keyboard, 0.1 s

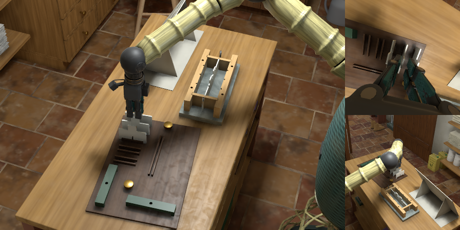R -105 1295 1279, -1 100 0, 21 0 98, 18. Camera 1415, 1 72 70, 100 -2 0

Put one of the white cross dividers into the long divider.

> f3
